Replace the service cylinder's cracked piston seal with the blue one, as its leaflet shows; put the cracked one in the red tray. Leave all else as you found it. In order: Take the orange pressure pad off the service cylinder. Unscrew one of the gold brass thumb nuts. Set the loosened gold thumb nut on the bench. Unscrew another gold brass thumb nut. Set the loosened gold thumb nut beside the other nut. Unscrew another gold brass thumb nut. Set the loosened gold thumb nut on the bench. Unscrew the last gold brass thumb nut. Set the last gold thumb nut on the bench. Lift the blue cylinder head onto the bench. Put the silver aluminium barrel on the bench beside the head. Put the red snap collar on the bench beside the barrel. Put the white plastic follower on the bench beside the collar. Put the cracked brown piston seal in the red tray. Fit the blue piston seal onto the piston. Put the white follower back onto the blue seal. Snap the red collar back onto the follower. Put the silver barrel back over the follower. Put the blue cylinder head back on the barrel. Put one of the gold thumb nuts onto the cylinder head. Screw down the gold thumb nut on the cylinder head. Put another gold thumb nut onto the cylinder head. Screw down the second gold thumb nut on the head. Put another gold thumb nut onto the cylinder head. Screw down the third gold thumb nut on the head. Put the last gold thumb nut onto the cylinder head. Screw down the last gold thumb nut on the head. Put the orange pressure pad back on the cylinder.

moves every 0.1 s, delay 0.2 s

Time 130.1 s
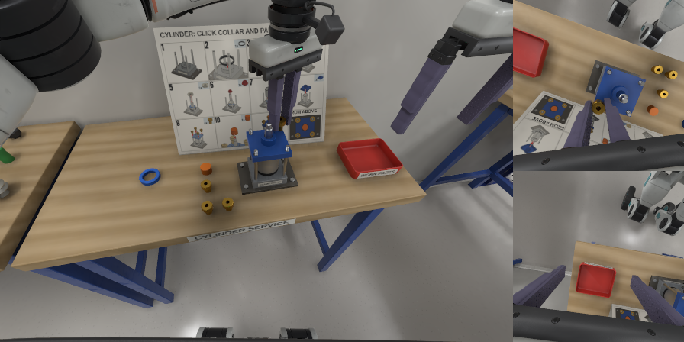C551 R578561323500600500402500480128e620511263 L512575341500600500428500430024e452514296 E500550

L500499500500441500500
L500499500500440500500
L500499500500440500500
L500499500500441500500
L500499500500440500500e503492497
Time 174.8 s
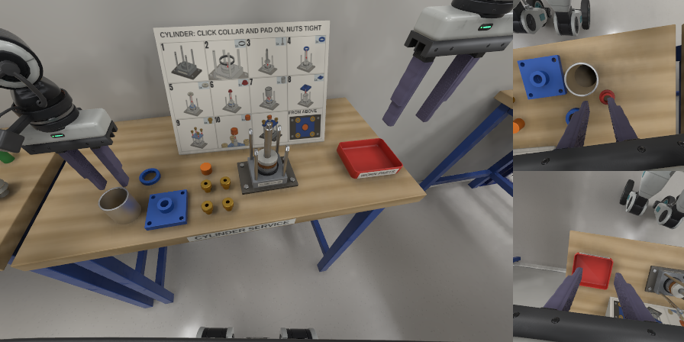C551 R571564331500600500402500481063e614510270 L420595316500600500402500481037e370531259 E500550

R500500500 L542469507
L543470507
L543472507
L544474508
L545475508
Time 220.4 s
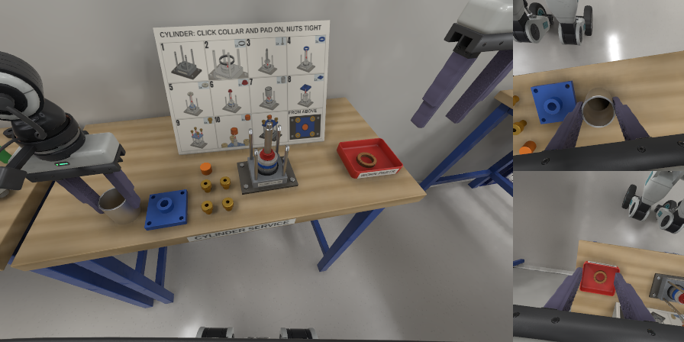C551 R580560325500600500402500481062e620510263 L426599303499600500402499481056e369533256 E500550

L525466508
L533467511
L538470513
L541471514
L542473515500500499500
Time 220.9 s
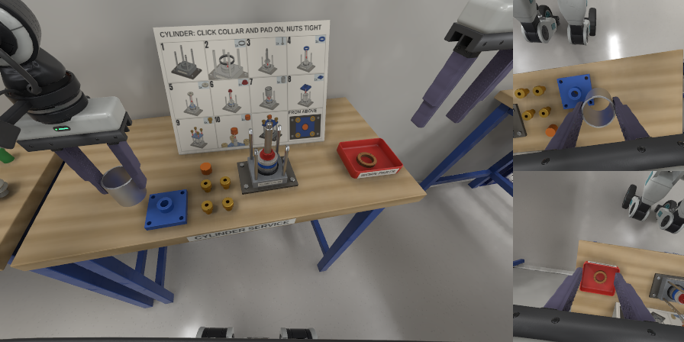C551 R580560325500600500402500481062e620510263 L436584307499600500402499481056e375526266 E500550

L542476515
L543477515e537482526
L544478515e539481523
L544479516e541482520
L545481516
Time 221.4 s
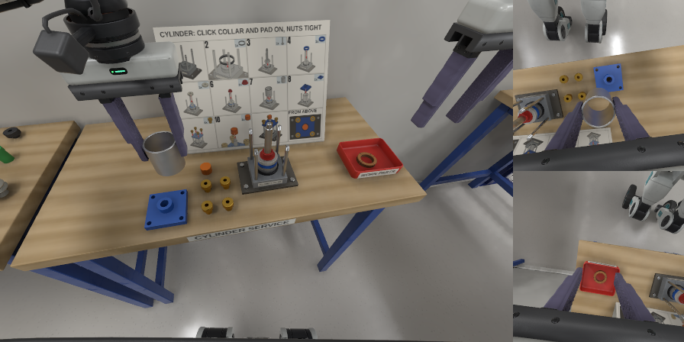C551 R580560325500600500402500481062e620510263 L459570315499600499402499481056e394517283 E500550

L545482516
L545483516
L545485516
L544487515
L539491514
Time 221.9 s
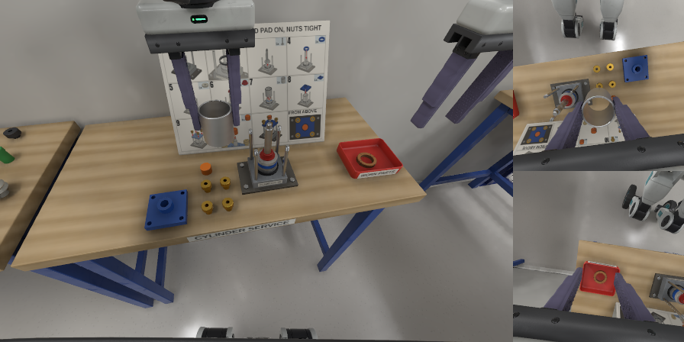C551 R580561325500600500402500481062e620510263 L481560322499600499402499481056e418509292 E500550

L533496512
L524503509
L516510506
L507521504
L502531502
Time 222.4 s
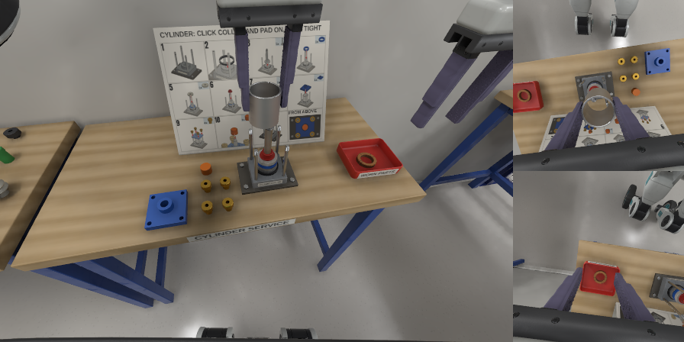C551 R580561325500600500402500481062e619510263 L503556330499600499402499481056e440507295 E500550

L499537500
L499538500
L500536500
L500531499
L500522500
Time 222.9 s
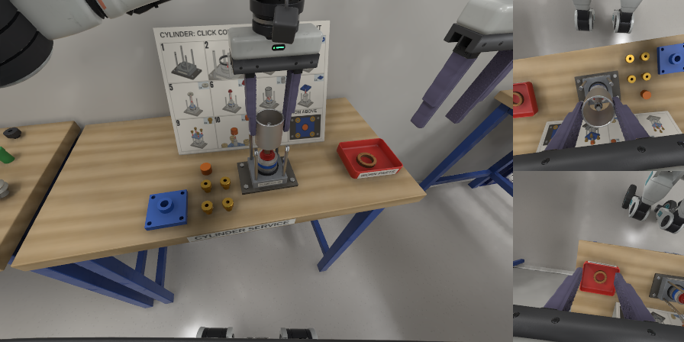C551 R580560325500600500402500481062e620510263 L505570331500600500402500481056e439515297 E500550

L500513500
L500506500
hold
hold
hold
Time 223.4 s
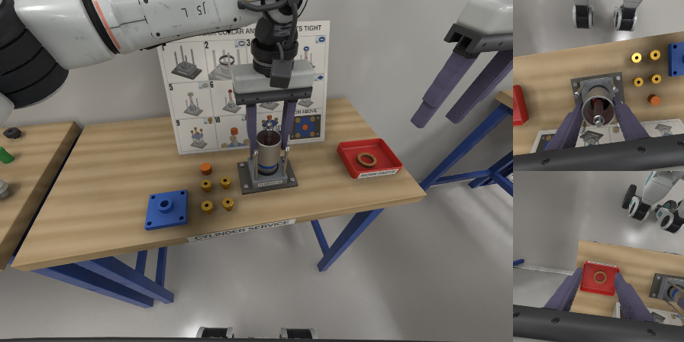C551 R580561325500600500402500481062e620510263 L505583331500600500402500481056e438521299 E500550

L500503500
L500508500
L500513500
L500515500e500504501
L500512500
L500506500
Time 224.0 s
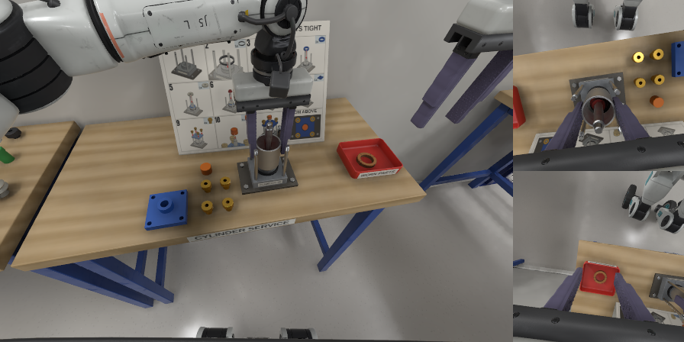C551 R580561325500600500402500481062e620510263 L505587331500600500402500481056e437522299 E500550

L500503500
hold
hold
L500502500500500500518
hold
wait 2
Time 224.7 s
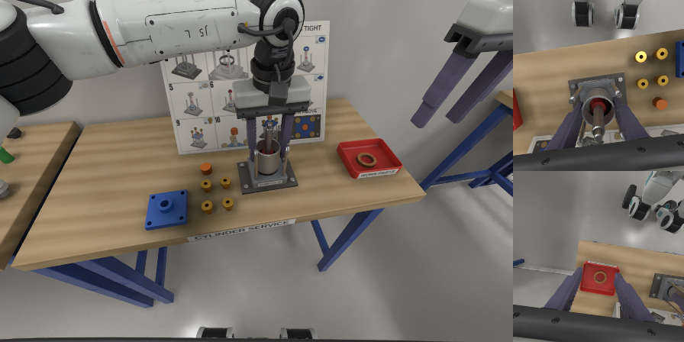C551 R580560325500600500402500481062e620510263 L505590331500600500402500481056e437523299 E500550

hold
hold
L500498500
L500494500
L499484500500500500526
L499471500
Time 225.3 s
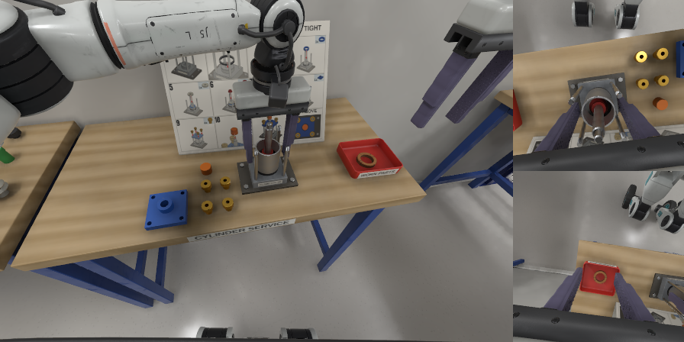C551 R580560325500600500402500481062e620510263 L505590331500600500402500481074e437523299 E500550

L496460498
L491453496
L483454493
L476462489
L467476485
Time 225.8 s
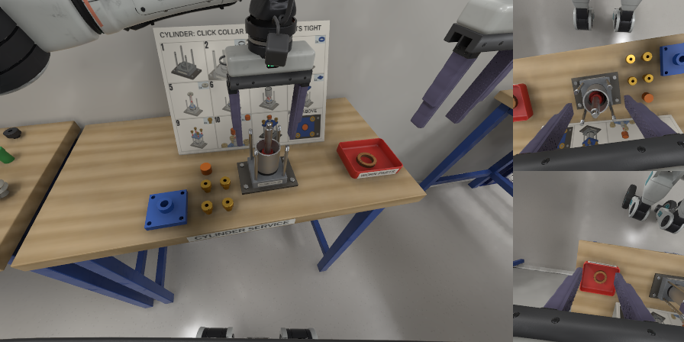C551 R580560325500600500402500481062e620510263 L503573330500600500402500481100e436515297 E500550

L459492481
L455506480
L455518479e452508487
L456526480
L458530480
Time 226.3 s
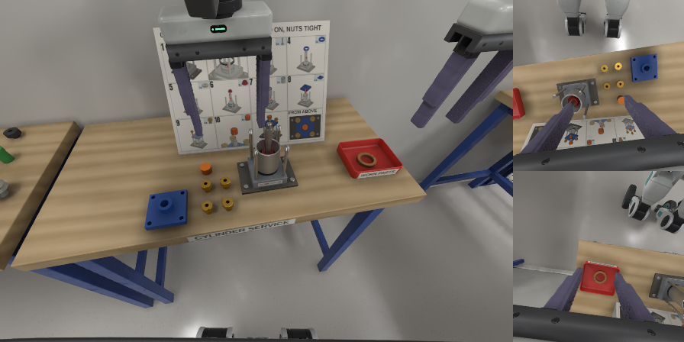C551 R580560325500600500402500481062e620510263 L484563321500600501402501481100e416511293 E500550

L460533481
L462536483
L465536484499501501500
L469534485
L475530488
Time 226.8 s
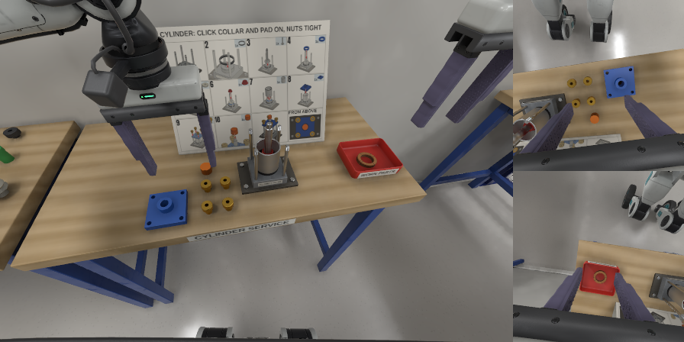C551 R580560325500600500402500481062e620510263 L462579311500600501402501481100e393520283 E500550

L481526491e484510486
L488520494
L493513497
L496507499
L499503500
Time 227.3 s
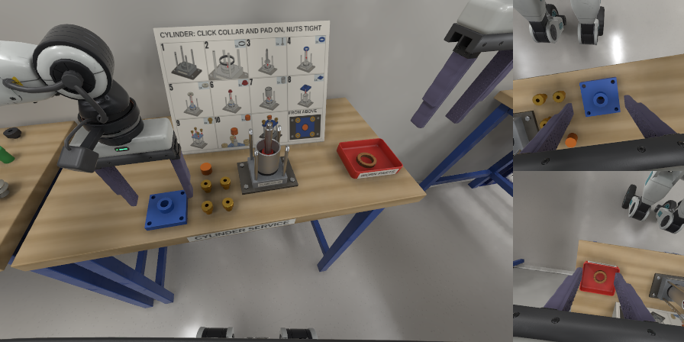C551 R580560325500600500402500481062e620510263 L450595305500600500402500482100e381528274 E500550

hold
hold
hold
L500505500
L500511500
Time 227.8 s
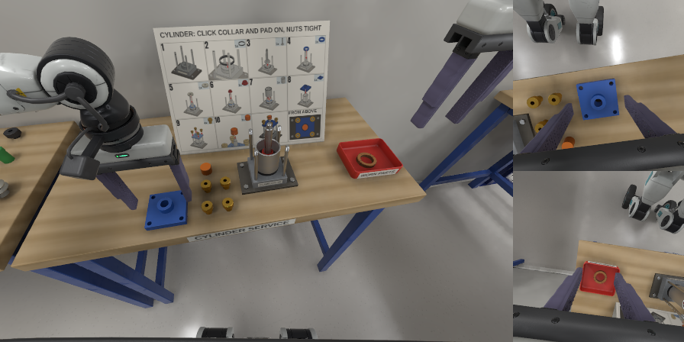C551 R580561325500600500402500481062e620510263 L449597305500600500402500482100e381529274 E500550

L500518500500499500500
L500521500
L500517500
L500510500
L500504501
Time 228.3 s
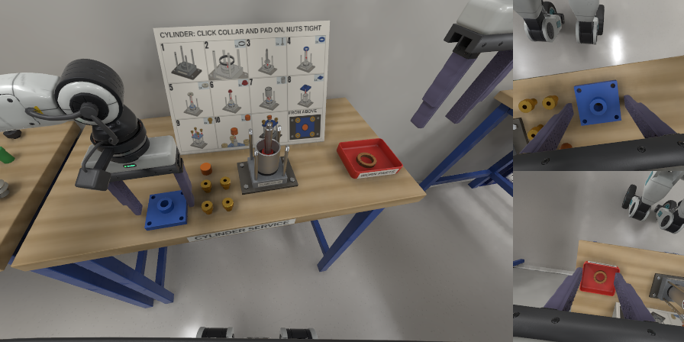C551 R580561325500600500402500481062e620510263 L449603305500600500402499481100e381532274 E500550

L500502500
hold
L500500500500500500460
L500500500500500500460
L500500500500500500460
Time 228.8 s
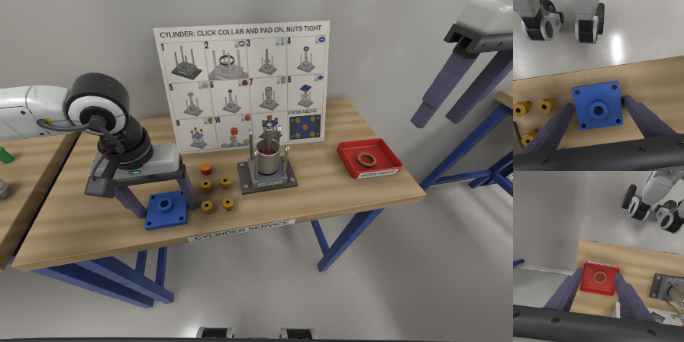C551 R580561325500600500402500481062e620510263 L449607305500600500402500481100e381533274 E500550

hold
L500500500500500500460
L500500500500500500490
L500500500500500500490
L500500500500500500490
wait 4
L500495500
L501488500
L506475503
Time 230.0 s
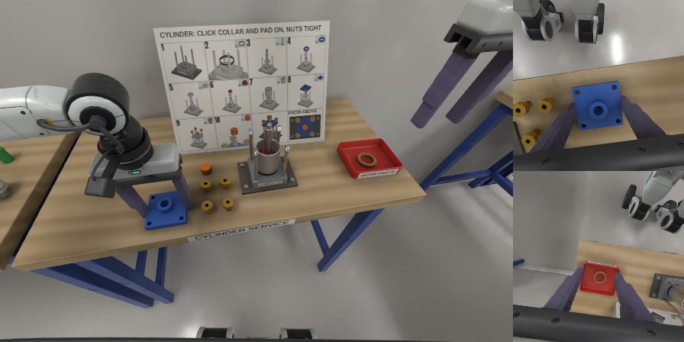C551 R580561325500600500402500481062e620510263 L449607305500600500402500481083e381533274 E500550

L512464506
L521459510e519479516
L529459514e525477520
L535461516e532479523
L537463517e536480522
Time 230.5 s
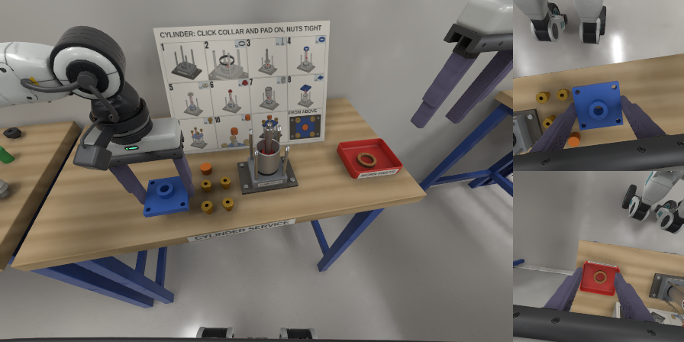C551 R580560325500600500402500481062e620510263 L454593307500600500402500481083e385527278 E500550

L539465518e538480520
L540467519e540480517
L542469519
L542472519
L543475520
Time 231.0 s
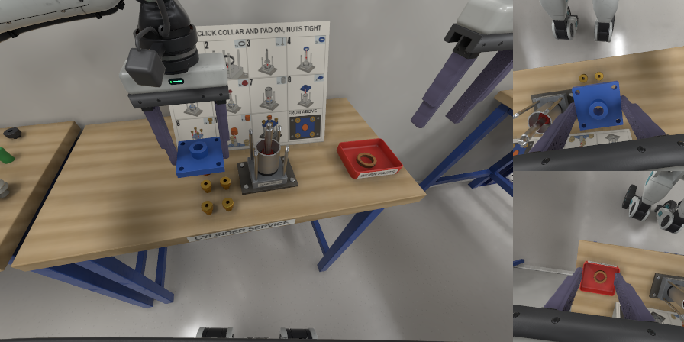C551 R580560325500600500402500481062e620510263 L472575316499600499402499481083e406516290 E500550

L543478520
L540485519
L535494517
L525505512
L515515508
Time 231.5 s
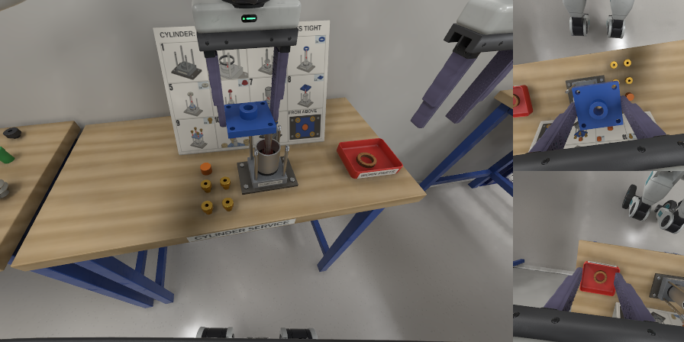C551 R580560325500600500402500481062e620510263 L495561326499600499402499481083e432509295 E500550

L506519505
L502517502
L500512500
L499507500
L499503500
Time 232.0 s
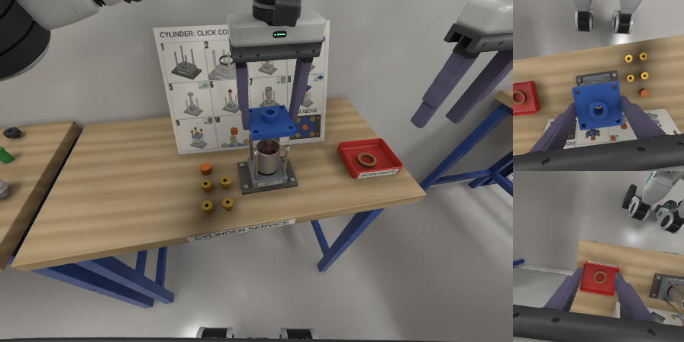C551 R580560325500600500402500481062e620510263 L505567331500600500402500481083e440513296 E500550

hold
hold
L500507500
L500514499
L500521499
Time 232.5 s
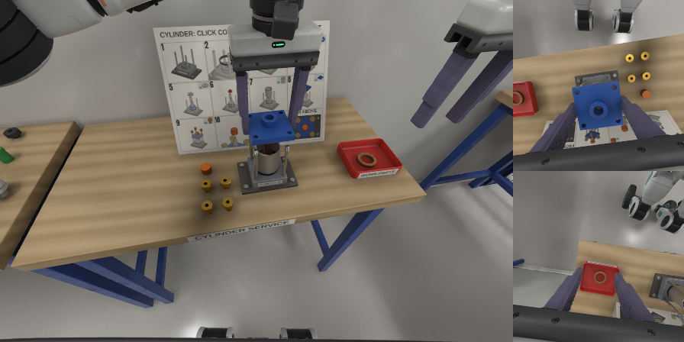C551 R580560325500600500402500481062e620510263 L505569331500600500402500481083e440514297 E500550

L500524500
L500520500
L500511500
L500504500
hold
